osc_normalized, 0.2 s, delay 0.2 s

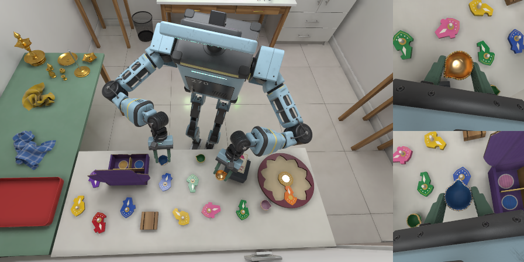R 532 -116 160, 52 20 -83, 36 -93 -1, 49. L 524 173 155, 52 -17 -84, -31 -95 0, 49. Base. Camera 833 108 1096, -47 -10 -88, -27 96 3

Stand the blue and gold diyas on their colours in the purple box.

[0.000, 0.000, 0.000, 0.000, 0.000, 0.000, 0.27, 0.000, 0.000, 0.000, 0.000, 0.000, 0.000, 0.28, -0.013, -0.209, -0.038]
